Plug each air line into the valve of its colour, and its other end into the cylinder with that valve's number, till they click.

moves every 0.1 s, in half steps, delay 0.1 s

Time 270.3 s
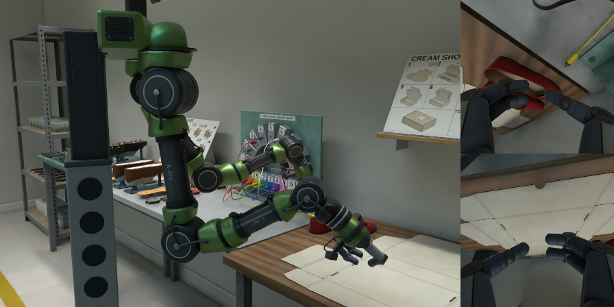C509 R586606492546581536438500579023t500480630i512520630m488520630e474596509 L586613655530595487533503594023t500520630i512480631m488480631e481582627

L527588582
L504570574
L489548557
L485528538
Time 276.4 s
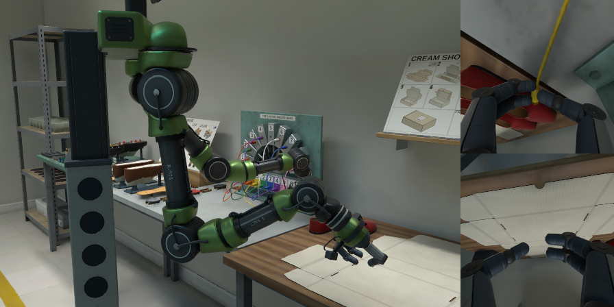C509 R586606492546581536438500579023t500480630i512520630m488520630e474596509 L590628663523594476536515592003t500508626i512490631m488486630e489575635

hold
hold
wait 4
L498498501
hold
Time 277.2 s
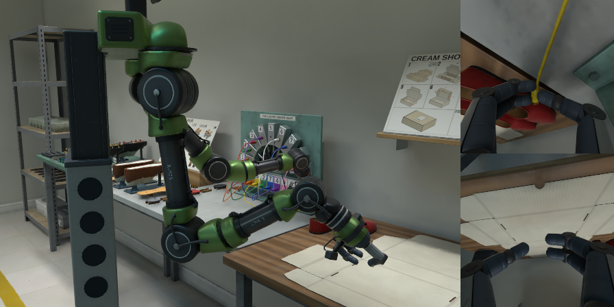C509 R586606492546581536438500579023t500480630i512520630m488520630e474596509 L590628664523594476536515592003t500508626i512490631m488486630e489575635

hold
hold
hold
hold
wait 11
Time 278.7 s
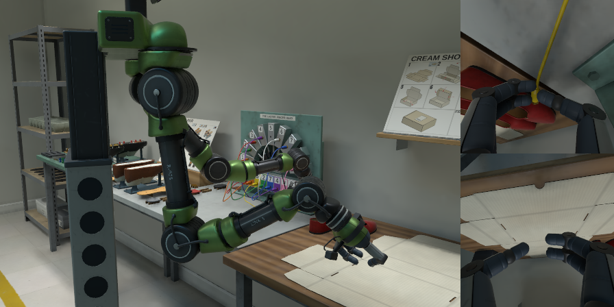C509 R586606492546581536438500579023t500480630i512520630m488520630e474596509 L590628664523594476536515592003t500508626i512491631m488486630e489575635

hold
hold
hold
Lt500485490i500513491m500517490
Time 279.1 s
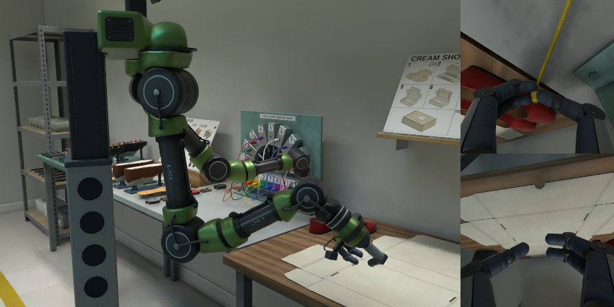C509 R586606492546581536438500579023t500480630i512520630m488520630e474596509 L590628664523594476536515592001t500507625i512494630m488485631e489575635

hold
hold
hold
hold
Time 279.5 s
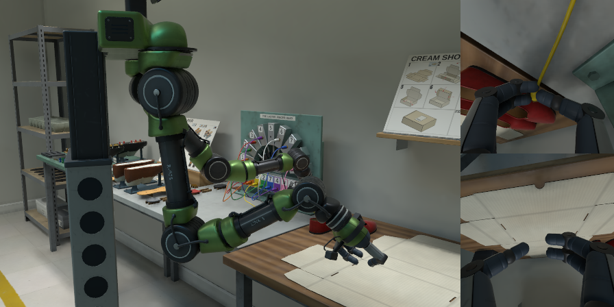C509 R586606492546581536438500579023t500480630i512520630m488520630e474596509 L590628664523594476536515592000t500507626i512494630m488485631e489575635

hold
hold
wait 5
L499488481
L496476461
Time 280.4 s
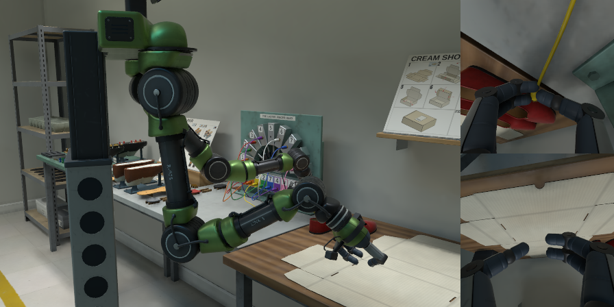C509 R586606492546581536438500579023t500480630i512520630m488520630e474596509 L590628664523594476536515592000t500507626i512494630m488485631e489575635

L474466437
L445462424
L414460421501498502500
L391458428504496502500t500483486i500515489m500520487
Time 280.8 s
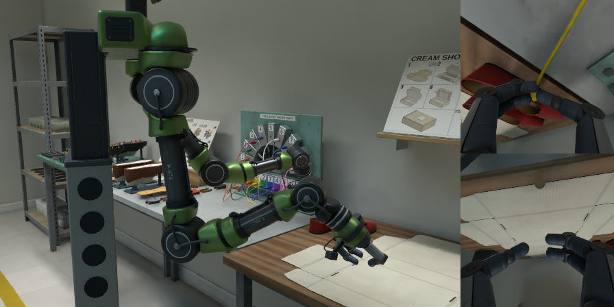C509 R586606492546581536438500579023t500480630i512520630m488520630e474596509 L586623654523594476535515592000t500507626i512494630m488485631e482581629

L381454438507492503500t500481484i500517488m500522486
L377448448510488503500t500479481i500519486m500524484
L376438458510484503500i500518486
L377428470512480503500
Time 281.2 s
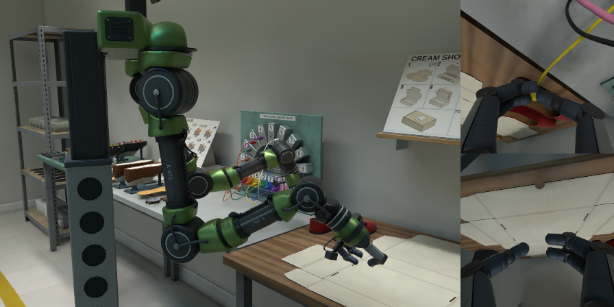C509 R586606492546581536438500579023t500480630i512520630m488520630e474596509 L570617645523595480532512594000t500507626i512495629m488485631e471588624

L382420486512476503500
L386414503514474502500
L393412525517472503500
L399410545517472503500
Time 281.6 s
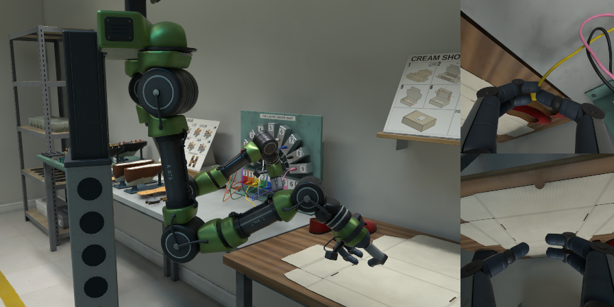C509 R586606492546581536438500579023t500480630i512520630m488520630e474596509 L550603643524597491519504598000t500507626i512496629m488485631e458593620

L408412564520472503500
L416412575522474504500
L421414582524474505500
L423414585525476504500
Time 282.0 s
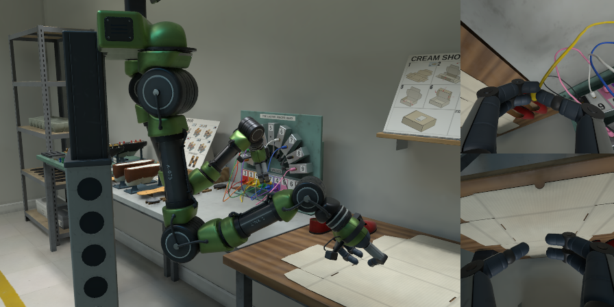C509 R586606492546581536438500579023t500480630i512520630m488520630e474596509 L537591651524597503506495600000t500507626i512496629m488485631e457593621

L428414589526476506500
L436412593528476505500
L451412599527478507500
L470412605526478506500
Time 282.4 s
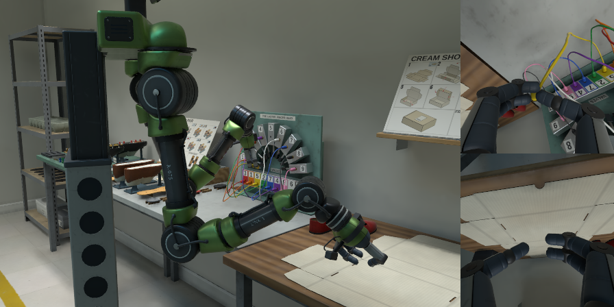C509 R586606492546581536438500579023t500480630i512520630m488520630e474596509 L526578665521596519493482598000t500507625i512496629m488485631e460592623

L494414608525478507500
L517416609522476506500
L535418608516474506500t500480483i500516487m500524484
L550422607512470503500t500482485i500514489m500522486
